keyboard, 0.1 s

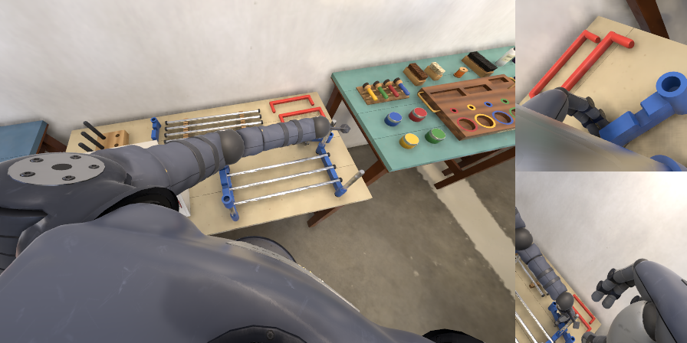R 384 163 96, -27 90 33, -58 -43 69, 36, tips 15 21 124, 24 72 126, 6 72 125, -10 40 66, -21 39 60. L 211 665 504, -1 100 1, -2 1 -100, 36, tips 14 -21 124, 23 -72 125, 6 -72 126, -10 -40 66, -21 -39 59. Base. Head 25 63. Camera 684, 0 89 45, 100 0 0

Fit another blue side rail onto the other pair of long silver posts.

R> x1 L> x2 thumb 0 -2 0 index 0 2 0 middle 0 2 0
